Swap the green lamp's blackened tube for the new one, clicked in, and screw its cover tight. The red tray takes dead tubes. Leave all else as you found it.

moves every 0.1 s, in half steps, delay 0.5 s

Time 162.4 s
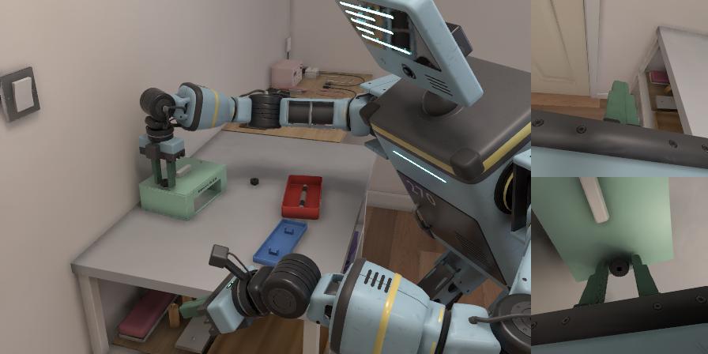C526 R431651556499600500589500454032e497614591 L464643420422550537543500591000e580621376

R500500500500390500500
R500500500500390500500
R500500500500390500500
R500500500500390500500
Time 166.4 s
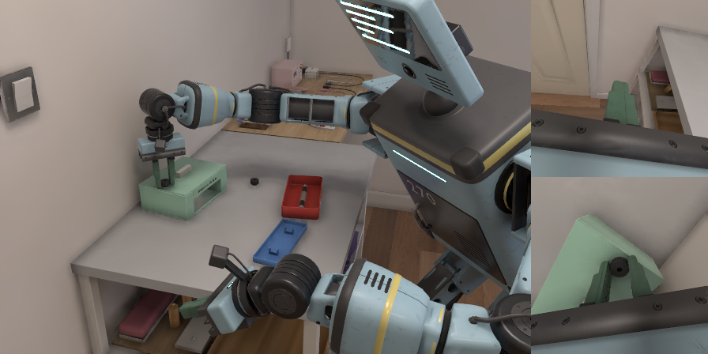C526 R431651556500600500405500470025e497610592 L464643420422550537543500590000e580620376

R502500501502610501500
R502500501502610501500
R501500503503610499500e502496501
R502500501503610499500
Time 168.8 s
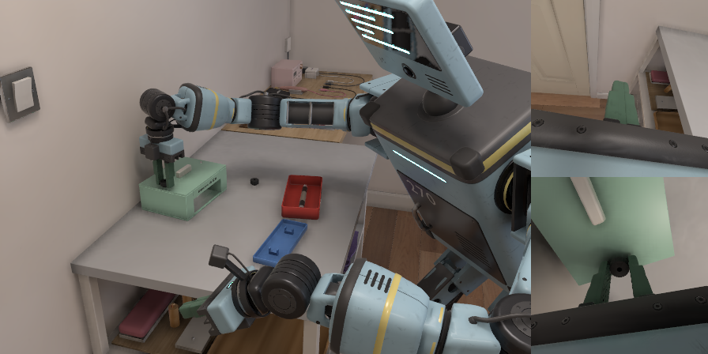C526 R431652556500600500585500447033e497614591 L464643420422550537543500590000e580620376

R500500500498390499500
R500500500498390499500
R500500500500390500500
R500500500500392500500
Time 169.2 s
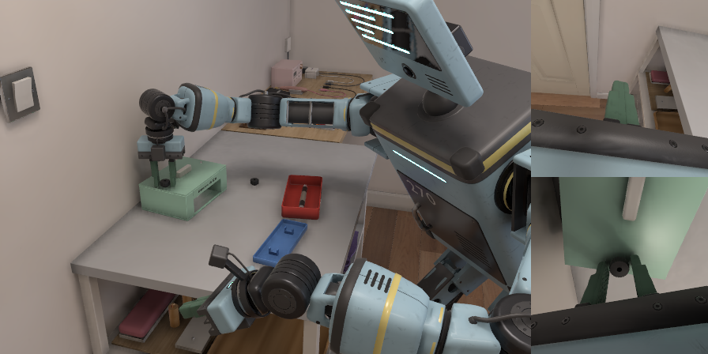C526 R431652556500600500600500506032e497614591 L464643420422550537543500590000e580620376

R500500500500390500500
R500500500500390500500
R501500498500390500500
R500500500500390500500
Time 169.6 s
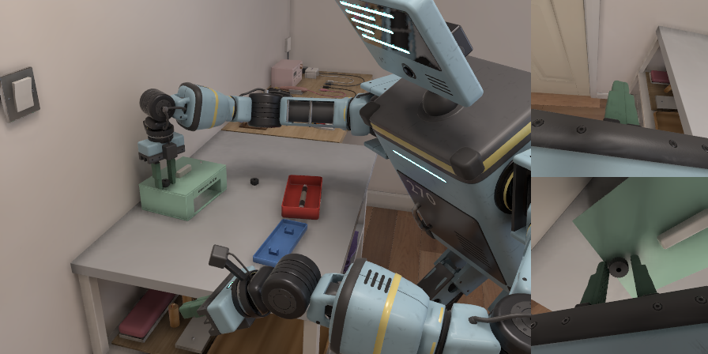C526 R431652556500600500554500584032e497613592 L464643420422550537543500590000e580620376

R500500500501390498500
R500500500501390498500
R500500500498390499500
R500500500498390499500
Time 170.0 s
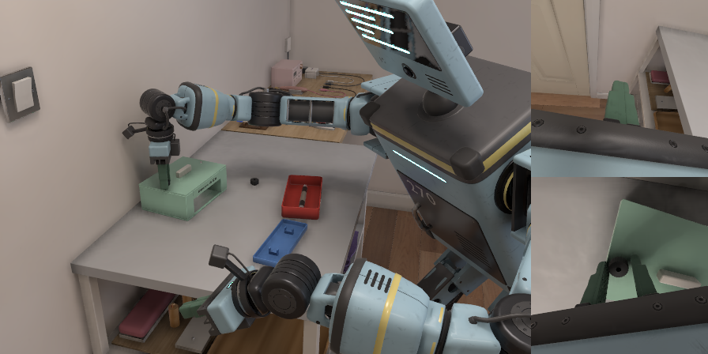C526 R431652556500600500485500599032e497612592 L464643420422550537543500590000e580620376

R500500500500390500500
R500500500500390500500
R500500500500390500500
R500500500499390497500
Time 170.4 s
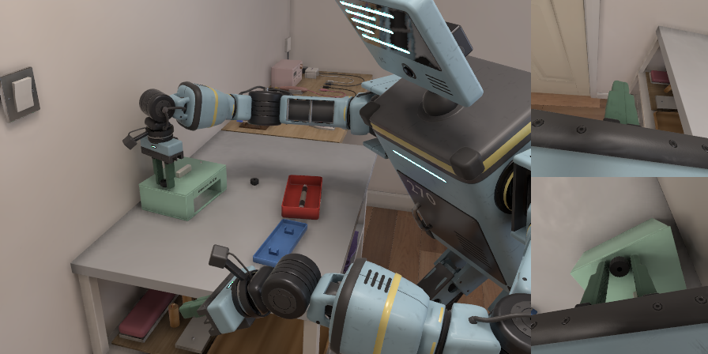C526 R431652556500600501417500555032e497611592 L464643420422550537543500590000e580620376

R500500500499390497500
R500500500500392500500e499490502
R500500500500392500500
R500498500500390500500
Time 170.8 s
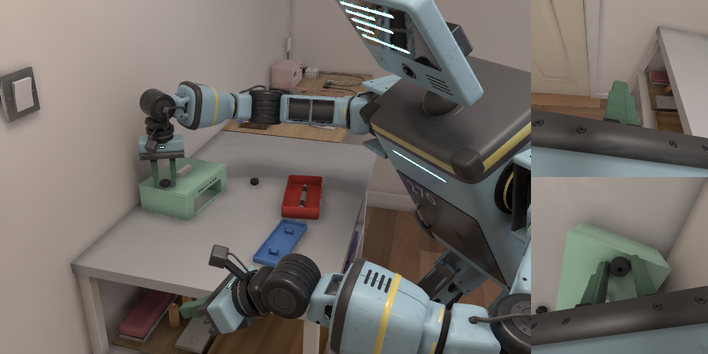C526 R431652556500600500406500465032e498611593 L464643420422550537543500590000e580620376

R500500500500396500500
R499500502500436500500
R500500500500478500500
R500500500
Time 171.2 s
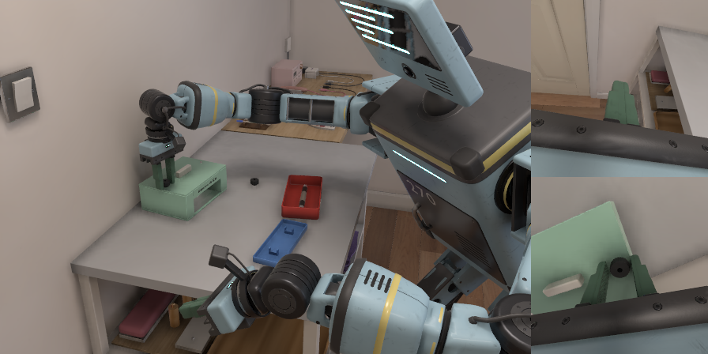C526 R431652556500600500453500412032e498610593 L464643420422550537543500590000e580620376

hold
R500500500500502500468
R500500500500512500500
R500500500500528500500
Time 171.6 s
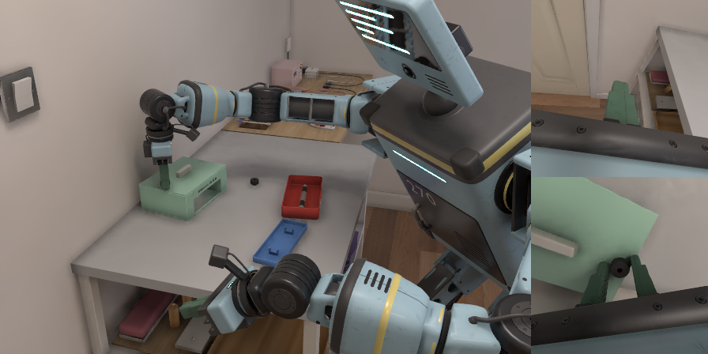C526 R431652556500600500520500402032e498609593 L464643420422550537543500590000e580620376

R500500500500560500500
R500500500500592500500
R500500500500606500500
R499500502500610500500
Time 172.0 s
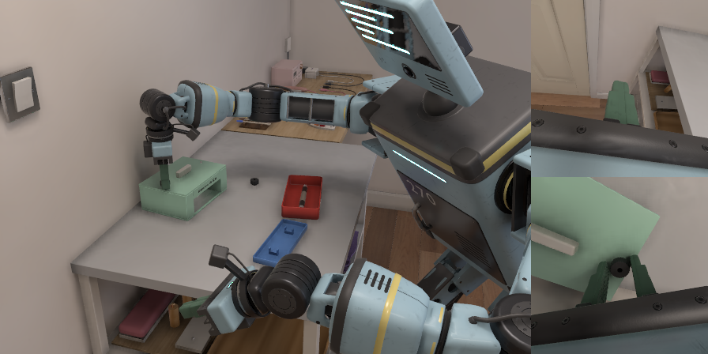C526 R431652556500600500520500402025e498609593 L464643420422550537543500590000e580620376

R499500502500610500500
R499500502502610501500
R499500502502610501500
R499500502502610501500
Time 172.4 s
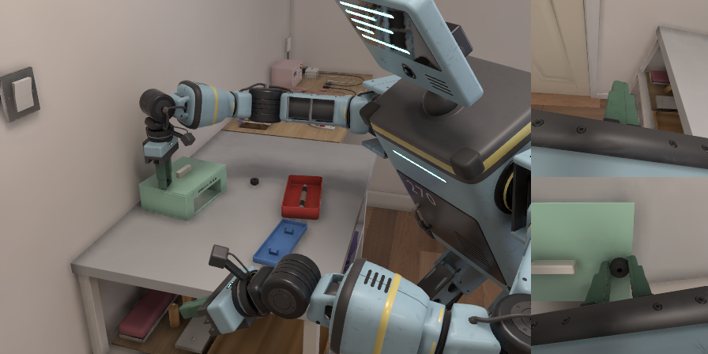C526 R431652556500600500468500405024e498609593 L464643420422550537543500590000e580620376

R501500503502610501500
R501500503502610501500e501496503
R501500503502610501500
R501500503502610501500
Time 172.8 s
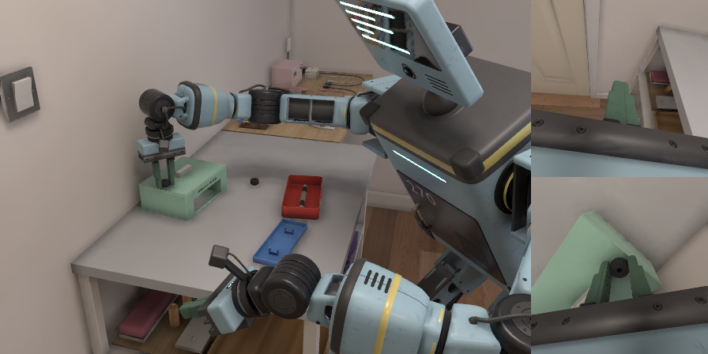C526 R431652556500600500408500460024e497610592 L464643420422550537543500590000e580620376

R501500503502610501500
R501500503502610501500
R501500503502610501500
R504500501503610499500
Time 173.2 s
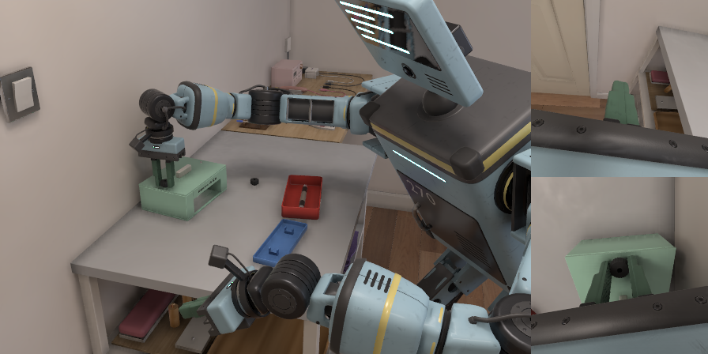C526 R431652556500600499409500541024e497611592 L464643420422550537543500591000e580620376

R504500501503610499500
R504498501503610499500
R502498501503610499500
R502498501503610499500
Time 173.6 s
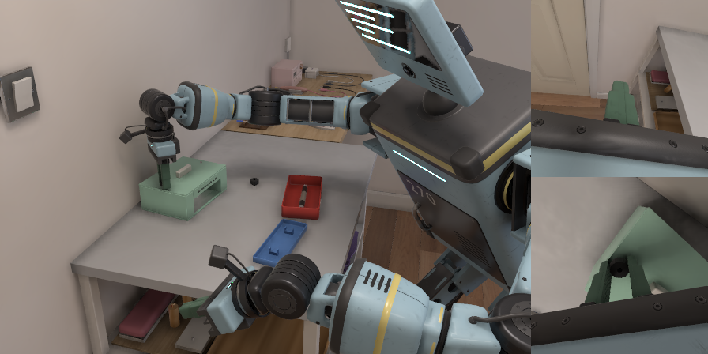C526 R431652556500600499469501595024e497611592 L464643420422550537543500590000e580620376

R502498501502610501500
R502498501502610501500
R502498501501608498500
R502498501501608498500
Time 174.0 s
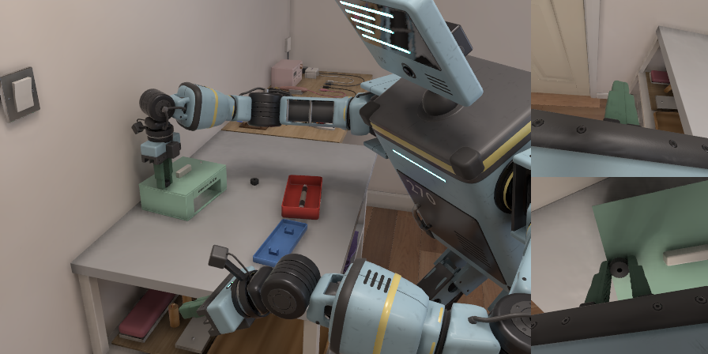C526 R431652556500600499550501587024e498612592 L464643420422550537543500590000e580620376

R502498501500610500500e496498499
R500498500500604500500
R500498500501564498500
R500498500500522500500
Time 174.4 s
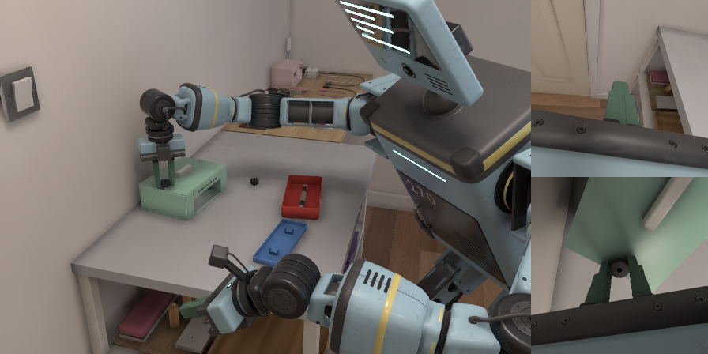C526 R431652556500600500598500522024e498614592 L464643420422550537543500590000e580620376

R500498500500504500500
hold
R500498500500498500510
R500498500500488500508
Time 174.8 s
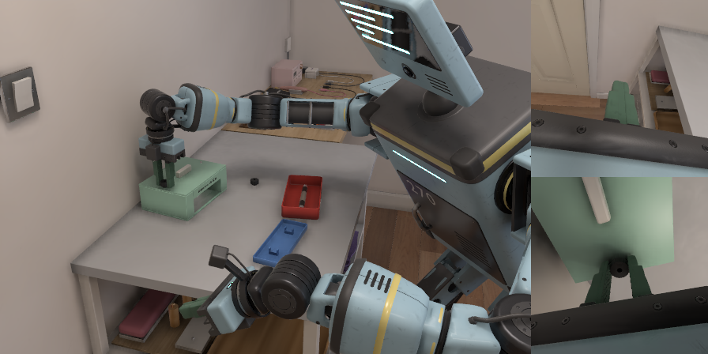C526 R431652556500600500586500448024e497614592 L464643420422550537543500590000e580621376

R500502500500472500500
R500502500501440498500
R500502500501408498500
R500500500500394500500
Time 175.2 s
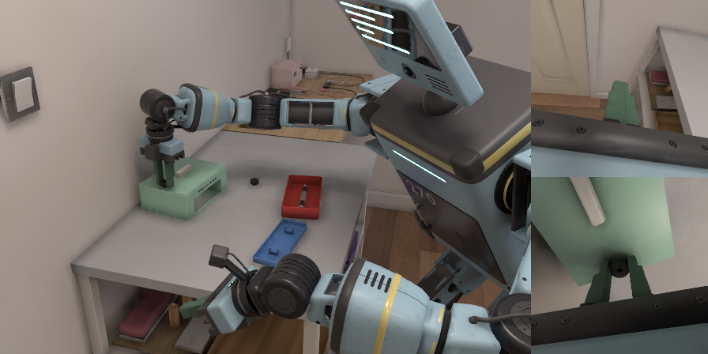C526 R431652556500600500583500445026e497614592 L464643420422550537543500590000e580620376

R499500502500390500500
R500500500500390500500
R500500500498390499500
R500500500498390499500
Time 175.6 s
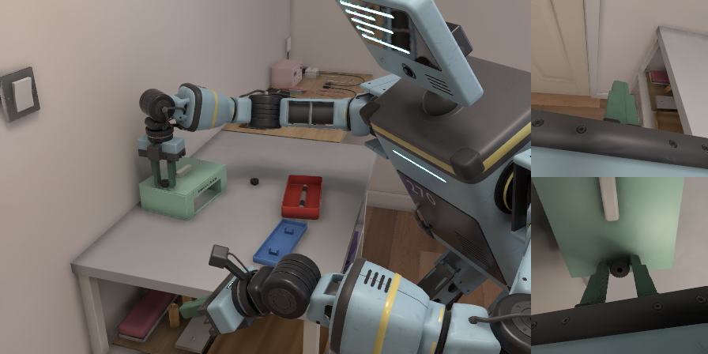C526 R431652556500600500597500476032e497614591 L464643420422550537543500590000e580620376

R500500500500390500500
R500500500500390500500
R500500500500390500500
R500500500500390500500
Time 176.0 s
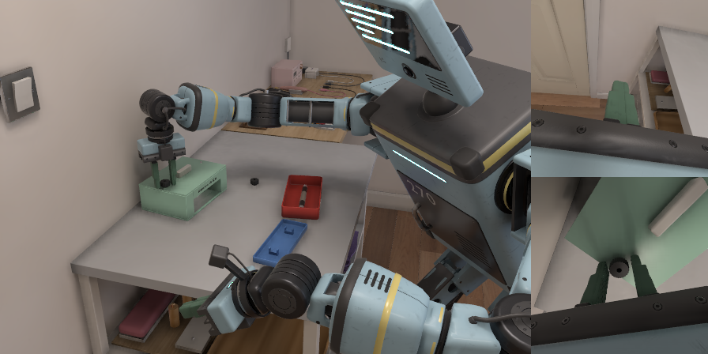C526 R431652556500600500583500555032e497613592 L464643420422550537543500590000e580620376

R500500500500390500500
R500500500500392500500
R500500500501392498500
R500500500501390498500
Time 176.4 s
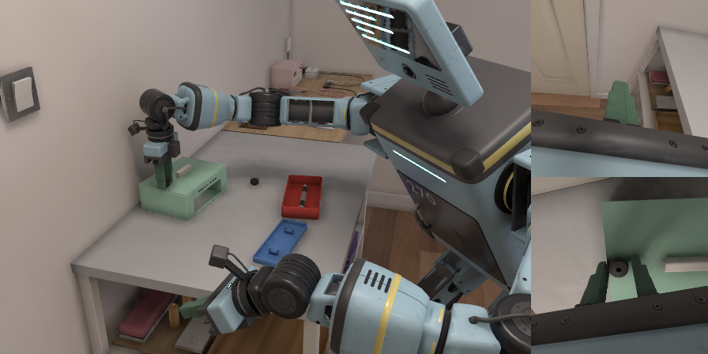C526 R431652556500600500515500599032e497612592 L464643420422550537543500590000e580620376

R501500498498390499500
R500500500498390499500
R500500500500390500500
R500500500500390500500
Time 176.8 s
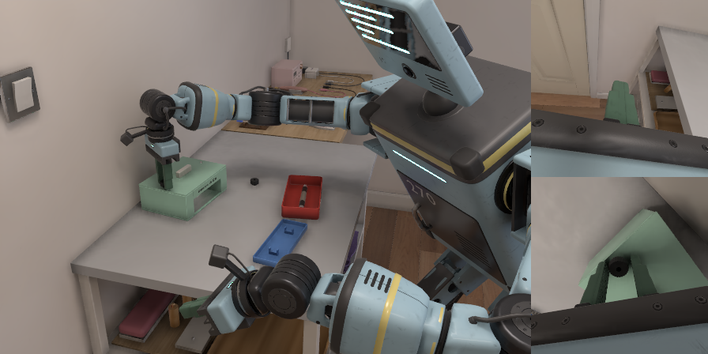C526 R431652556500600500438500578032e498612592 L464643420422550537543500590000e580620376

R500500500499390497500
R500500500499390497500
R500500500500390500500
R500500500500392500500
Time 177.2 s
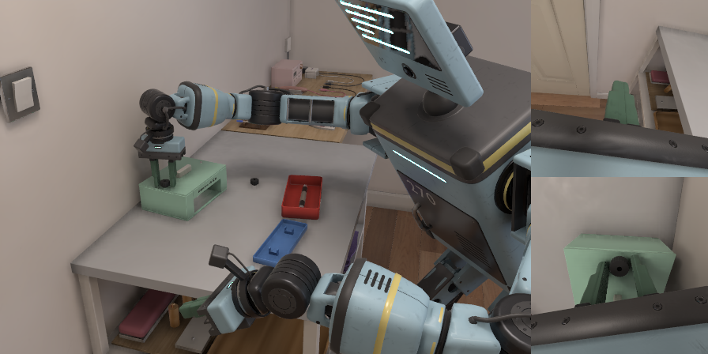C526 R431652556500600500400500506032e497611592 L464643420422550537543500590000e580620376

R500500500500392500500
R500500500498390499500
R500500500498398499500
R500500500500436500500e501490503
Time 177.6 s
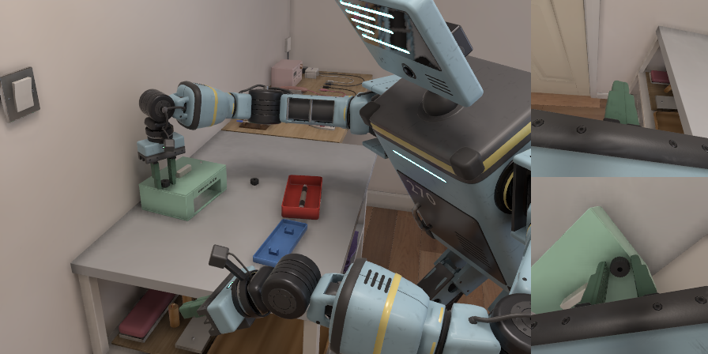C526 R431652556501600500428500430032e497610592 L464643420422550537543500590000e580620376

hold
hold
R500500500500500500500
hold
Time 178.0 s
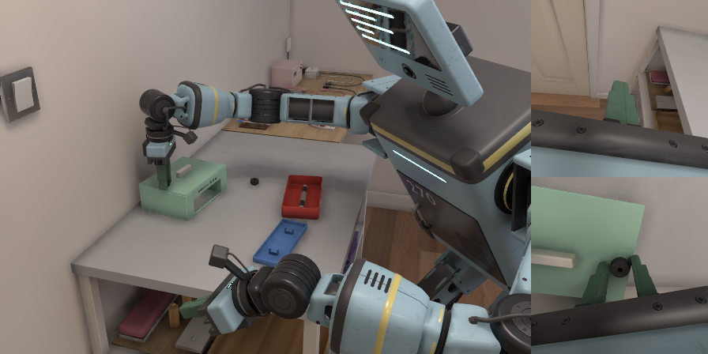C526 R431652556500600500502500400032e498610593 L464643420422550537543500590000e580620376

R500500500500502500468
R500500500500512500500
R500500500500528500500
R499500502500560500500
R499500502500592500500
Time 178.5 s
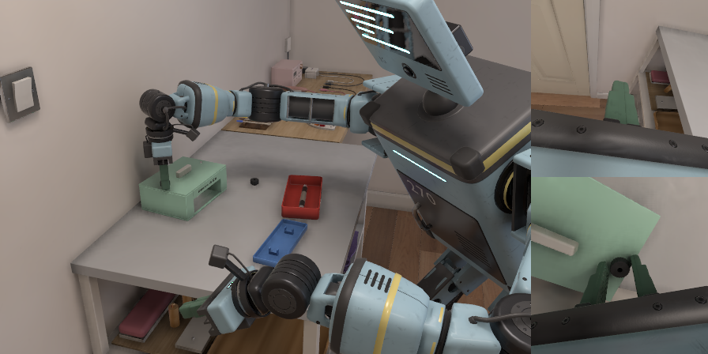C526 R431652556500600500521500402032e498609593 L464643420422550537543500590000e580620376

R499500502502608501500
R499500502502610501500
R499500502502610501500
R499500502502610501500
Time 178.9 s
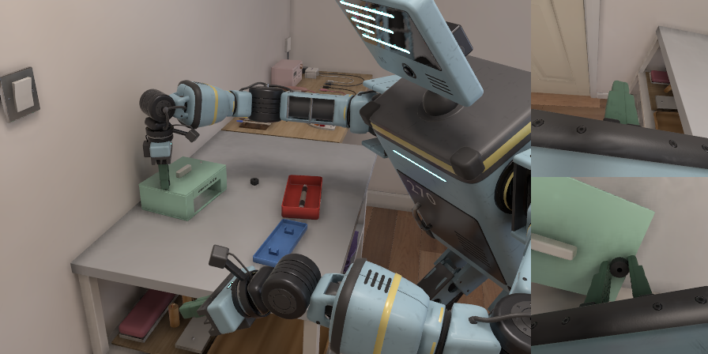C526 R431652556500600500505500400025e498609593 L464643420422550537543500590000e580620376

R499500502502610501500
R501500503502610501500
R501500503503610499500
R501500503503610499500
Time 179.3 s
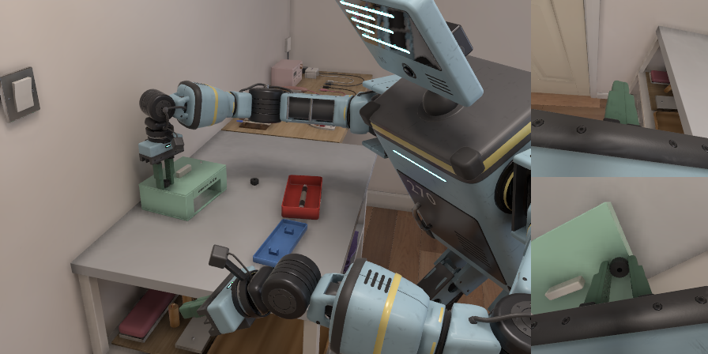C526 R431652556500600499432500427025e498609593 L464643420422550537543500590000e580620376

R501500503502610501500
R501500503502610501500
R501500503502610501500
R501500503502610501500
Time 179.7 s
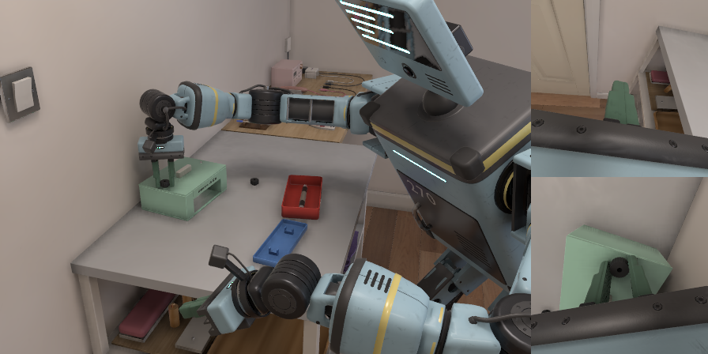C526 R431652556500600499400500501025e498610593 L464643420422550537543500590000e580620376

R501500503502610501500e501496503
R501498503502610501500
R501498503502610501500
R501498503502610501500
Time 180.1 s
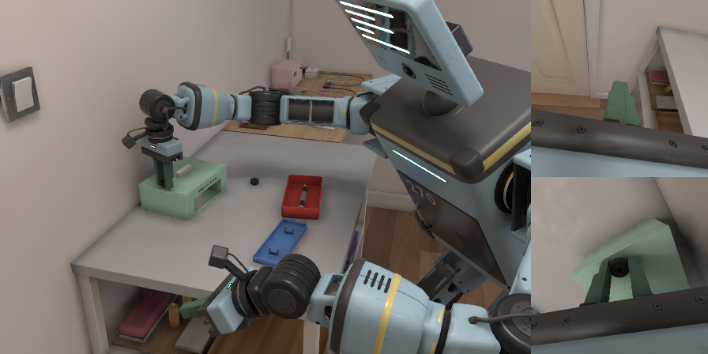C526 R431652556500600500433500575025e497611592 L464643420422550537543500590000e580620376

R502498501503610499500
R502498501503610499500
R502498501502610501500
R502498501502610501500
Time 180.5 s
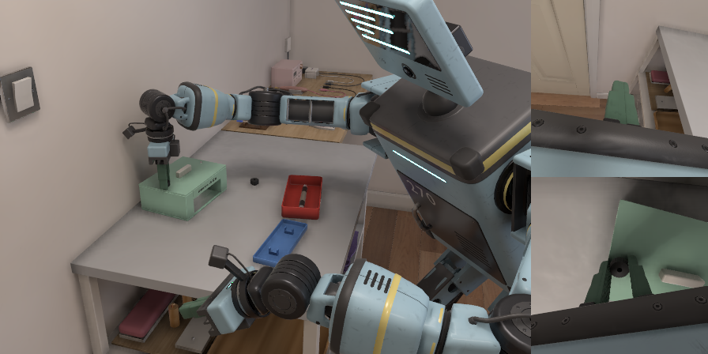C526 R431652556500600499521501598025e498612592 L464643420422550537543500590000e580620376

R502498501501608498500
R502498501500608500500
R500498500500610500500
R500498500500602500500
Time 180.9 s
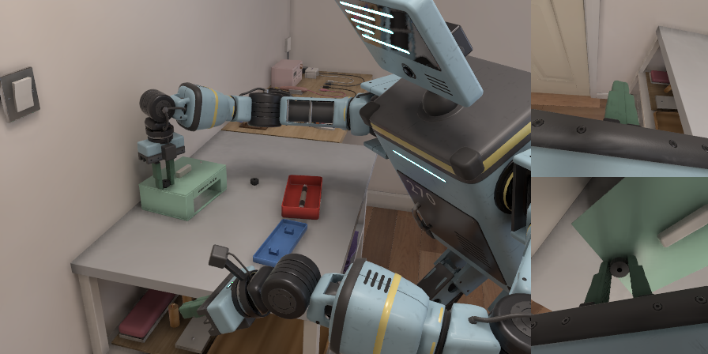C526 R431652556500600500581501559025e497613592 L464643420422550537543500590000e580620376

R500498500500564500500
hold
R499498502500504500500
hold
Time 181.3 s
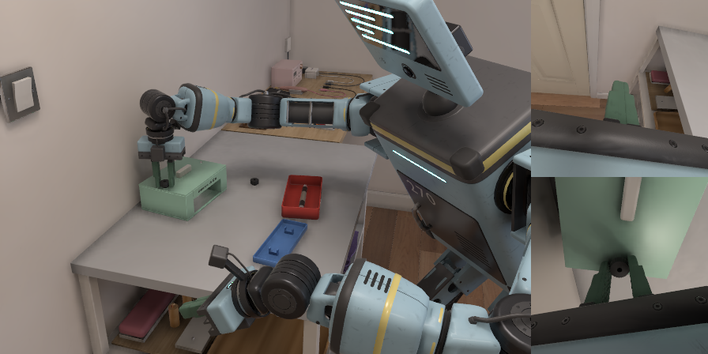C526 R431652556500600500598500481025e497614592 L464643420422550537543500590000e580620376

R500498500500498500510
R500498500500488500507
R500500500501472498500
R500502500501440498500
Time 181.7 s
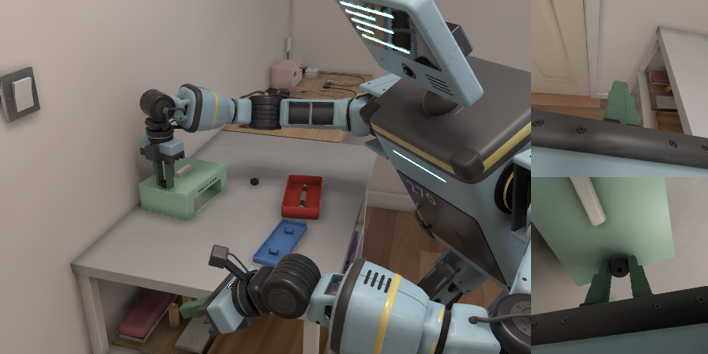C526 R431652556500600500584500445025e497615591 L464643420422550537543500590000e580620376

R500502500500408500500
R499500502500394500500
R502500501500390500500
R501500498498390499500
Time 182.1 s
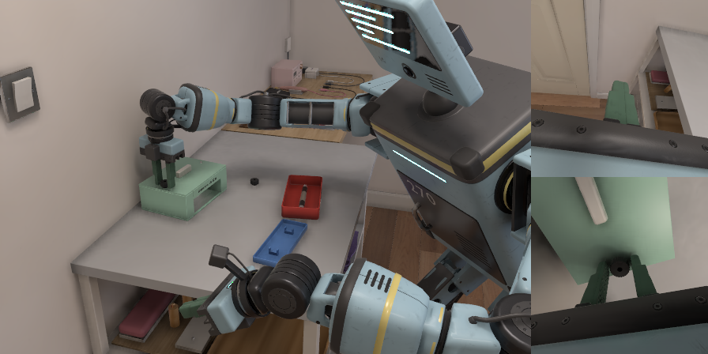C526 R431652556500600500587500450032e497615591 L464643420422550537543500590000e580620376

R500500500498390499500
R500500500500390500500
R500500500500390500500
R500500500500390500500
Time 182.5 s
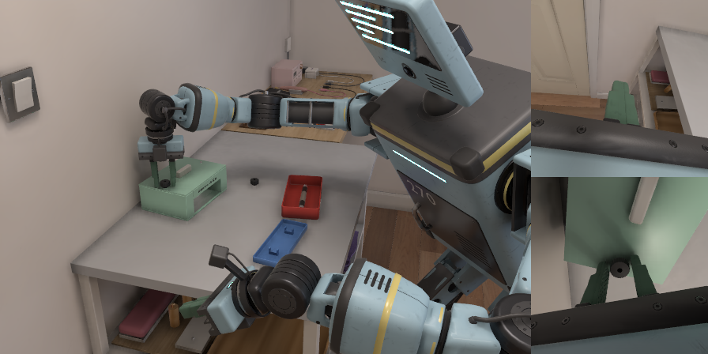C526 R431652556500600500599500516032e497614591 L464643420422550537543500590000e580620376

R500500500500392500500
R500500500500392500500
R500500500498390499500
R500500500498390499500
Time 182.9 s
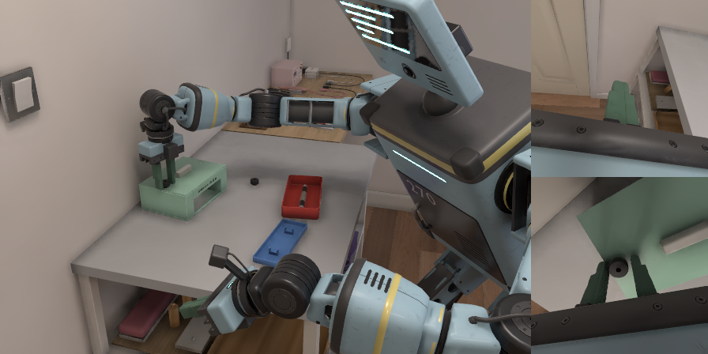C526 R431652556500600500545500589032e497613592 L464643420422550537543500590000e580620376

R500500500500390500500
R500500500500390500500
R500500500500390500500
R500500500500392500500
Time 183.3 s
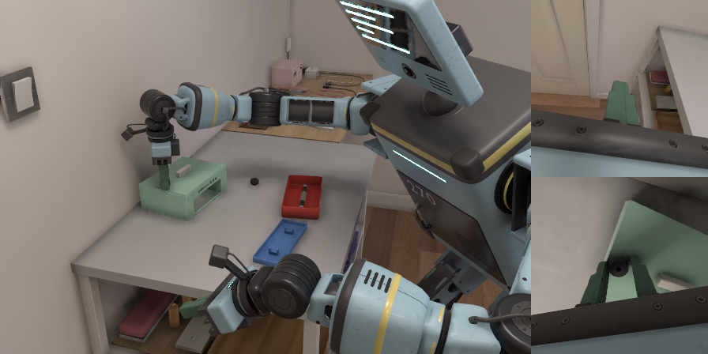C526 R431652556500600500465500594032e498612592 L464643420422550537543500590000e580620376

R500500500500390500500e499490502
R500500500501390498500
R500500500501392498500
R500500500498390499500
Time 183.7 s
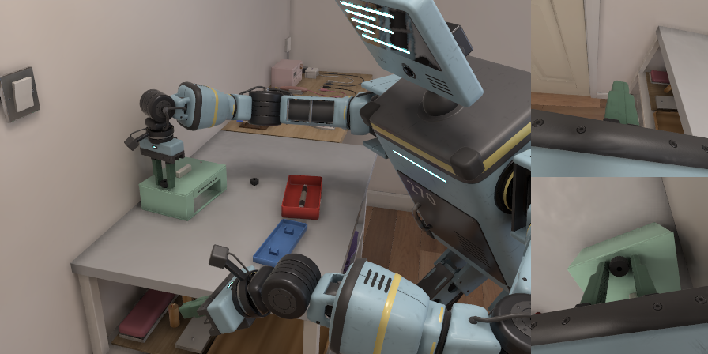C526 R431652556500600500411500546032e498611592 L464643420422550537543500590000e580620376

R500500500498390499500
R500500500500390500500
R500500500500390500500
R500500500501390498500
